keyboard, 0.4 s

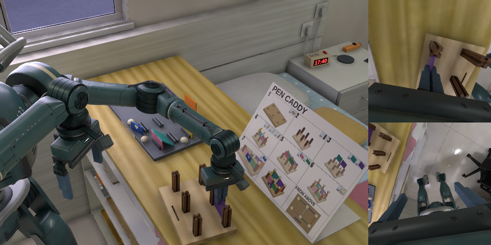R -218 648 663, 0 100 0, -37 0 -93, 110. L 110 903 825, 0 100 0, -94 0 -34, 3. Base. Camera 980, 0 60 80, 100 -1 0

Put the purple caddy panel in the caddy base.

L> r2 z13
